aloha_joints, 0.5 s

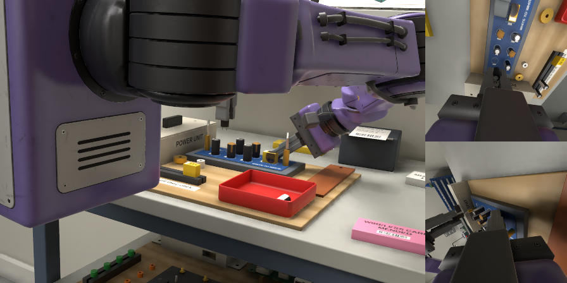R joints 89 26 71 59 -6 -70 21, 610 -42 39, -8 78 -62, 7 -62 -78, 0. L joints 114 15 59 70 -32 -92 -11, 584 78 107, 0 0 -100, -99 -11 0, 16. Torso joints 680. Base. Camera -258 -519 288, 78 58 -23, 61 -79 5
[1.984, 0.255, 1.029, 1.226, -0.560, -1.600, -0.192, 0.17, 1.556, 0.454, 1.232, 1.034, -0.106, -1.222, 0.369, 0.00, 0.680, 0.000, 0.000, 0.000]

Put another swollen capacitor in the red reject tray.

[1.962, 0.241, 1.026, 1.193, -0.570, -1.590, -0.209, 0.00, 1.543, 0.435, 1.222, 1.010, -0.120, -1.221, 0.362, 0.00, 0.679, 0.000, 0.000, 0.000]
